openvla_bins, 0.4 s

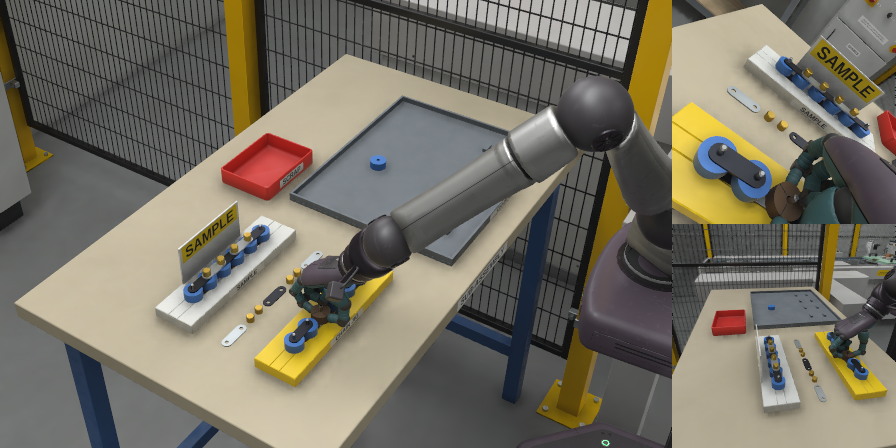R -25 155 1556, 0 78 63, -83 -35 43, 17, tips 17 24 106, 17 68 108, 6 44 72, -10 40 64, -21 39 58. Camera 1125, 0 -78 -63

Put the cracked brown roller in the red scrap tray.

128 115 118 128 128 128 4 128 128 128 129 126 127 128 128 125 128 128 125 128 128 126
